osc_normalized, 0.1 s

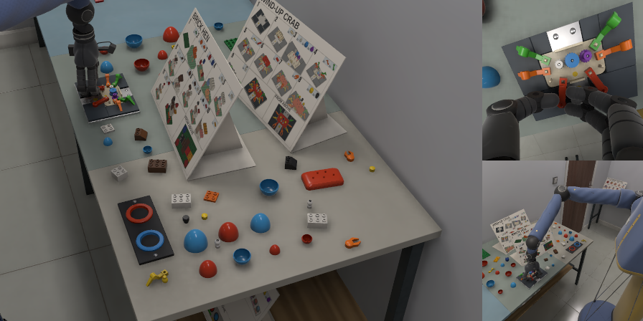R 735 182 825, 0 1 -100, -71 -70 0, 9, tips 0 -17 158, 15 14 159, -15 14 160. Base. Camera -178 -1279 1999, 55 51 -66, 69 -73 1

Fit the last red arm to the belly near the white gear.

[-0.001, 0.002, -0.012, 0.000, 0.000, 0.000, 1.00, 0.000, 0.000, 0.000, 0.000, 0.000, 0.000, 0.000, 0.000, 0.000, 0.000, 0.000, 0.000]
